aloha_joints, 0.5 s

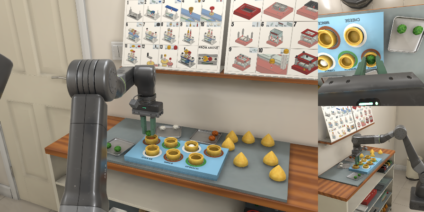R joints -6 39 55 0 85 18, 654 -3 906, 0 1 -100, 20 98 0, 25. Torso joints 266. Base. Camera -307 -278 1385, 91 22 -35, 22 -98 -4
[-0.103, 0.688, 0.966, 0.005, 1.485, 0.306, 0.23, 0.266, 0.000, 0.000, 0.000]

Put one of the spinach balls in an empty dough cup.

[0.042, 0.703, 0.956, 0.005, 1.481, 0.169, 0.22, 0.266, 0.000, 0.000, 0.000]
